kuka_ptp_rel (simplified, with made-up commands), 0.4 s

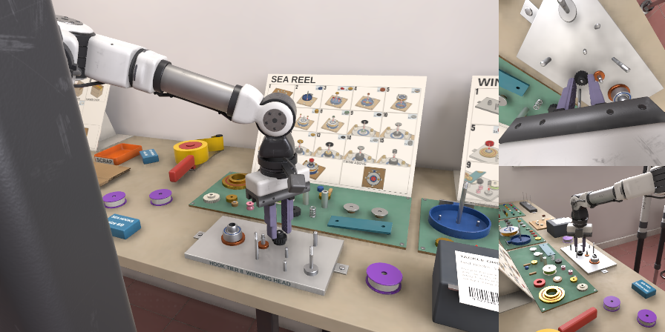R joints -34 99 108 120 91 70 52, 622 -164 36, 0 0 -100, -69 73 0, 23. Torso joints 646. Base. Camera 44 -266 411, 89 24 -38, 24 -97 -5

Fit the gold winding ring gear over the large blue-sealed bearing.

PTP_REL {A1 -2.68, A2 3.69, A3 -5.67, A4 -1.20, A5 -6.58, A6 3.28, A7 4.81}
